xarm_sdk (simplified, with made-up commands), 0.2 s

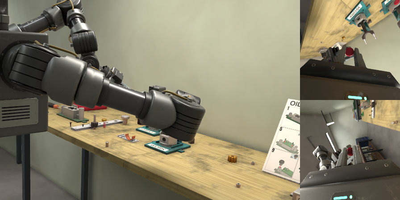R 566 -12 1120, -17 99 1, 0 1 -100, 18. L 544 11 1120, 75 -27 -60, 62 61 50, 25. Base. Camera -214 -1024 1343, 63 76 -18, 77 -63 6
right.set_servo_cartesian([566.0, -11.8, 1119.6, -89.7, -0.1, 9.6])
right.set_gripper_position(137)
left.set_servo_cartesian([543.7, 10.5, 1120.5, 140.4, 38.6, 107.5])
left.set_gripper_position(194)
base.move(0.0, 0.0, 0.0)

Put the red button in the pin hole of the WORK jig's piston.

right.set_servo_cartesian([565.3, -12.5, 1119.3, -89.7, -0.1, 9.6])
right.set_gripper_position(307)
left.set_servo_cartesian([543.7, 10.5, 1120.8, 140.3, 38.6, 107.4])
left.set_gripper_position(10)
